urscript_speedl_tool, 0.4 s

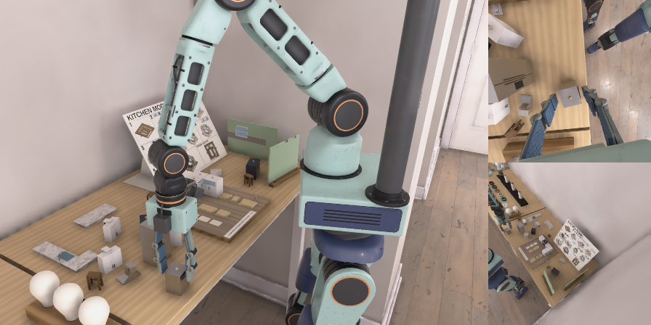R -151 599 723, 0 100 0, 93 0 -35, 60. Base. Camera 662, 1 41 91, 100 -1 0

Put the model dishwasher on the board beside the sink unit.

speedl(in_tool([0.000, 0.000, 0.017, 0.00, 0.00, 0.00]), a=5)
rq_move(143)
set_base([0.000, 0.000, 0.000])
